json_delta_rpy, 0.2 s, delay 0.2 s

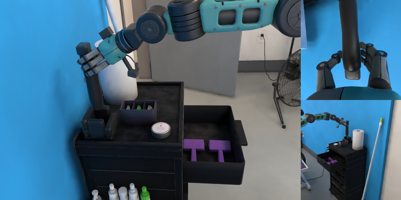R 626 596 1095, 72 48 -50, -55 84 1, 36, tips 0 -25 121, 19 24 123, 0 27 123, -19 24 123. Camera -27 872 1380, 69 -50 -52, -62 -78 -7

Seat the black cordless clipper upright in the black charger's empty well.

{"arm": {"position": {"x": -0.2, "y": 1.1, "z": -14.0}, "grip": 0.21}}
